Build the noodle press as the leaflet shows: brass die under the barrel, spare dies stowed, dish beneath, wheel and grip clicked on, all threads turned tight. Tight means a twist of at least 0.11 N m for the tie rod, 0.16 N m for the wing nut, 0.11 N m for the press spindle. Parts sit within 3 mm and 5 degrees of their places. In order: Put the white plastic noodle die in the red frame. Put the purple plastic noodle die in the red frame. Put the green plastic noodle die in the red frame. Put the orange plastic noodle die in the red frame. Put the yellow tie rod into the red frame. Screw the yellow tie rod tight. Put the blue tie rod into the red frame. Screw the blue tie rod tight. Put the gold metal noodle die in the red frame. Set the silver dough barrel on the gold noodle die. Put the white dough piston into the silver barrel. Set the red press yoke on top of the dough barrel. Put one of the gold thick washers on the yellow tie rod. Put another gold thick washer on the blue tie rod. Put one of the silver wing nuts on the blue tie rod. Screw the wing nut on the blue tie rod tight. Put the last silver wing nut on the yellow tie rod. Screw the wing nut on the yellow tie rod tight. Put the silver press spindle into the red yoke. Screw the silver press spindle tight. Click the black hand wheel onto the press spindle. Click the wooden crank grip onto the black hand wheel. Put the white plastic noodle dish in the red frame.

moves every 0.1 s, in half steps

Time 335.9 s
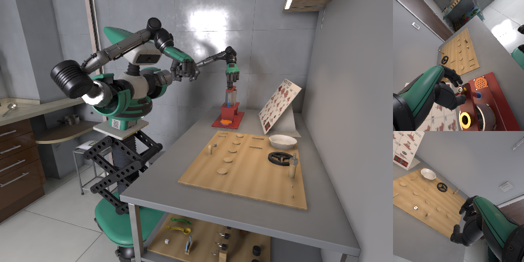C520 R490529465505600498595495470017t517524606i517570608m506543574r490540566l479539559e401521431 L551551592506600498507502600028t515475624i523432625m507432625r490460565l478461557e484531653

L499476502500496503500l501500502
L498472499502470507500
L498474499504438511500e480490517
L500482500502412507500l500500501e463494534
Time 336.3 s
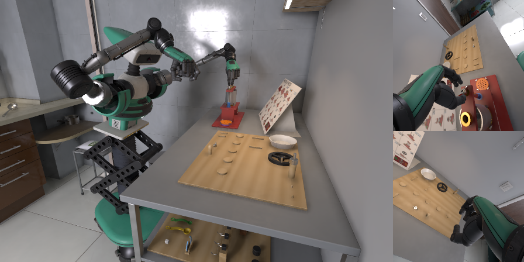C520 R490529465505600498595495470017t517524606i517570608m506543574r490540566l479539559e401521431 L550547592501600500486500599028t515475624i523432625m507432625r490460566l479461559e482530653

L499492502499398502500e457504542
L497498500498392499500e462508536
L498500499498390499500
L500498497498390499500
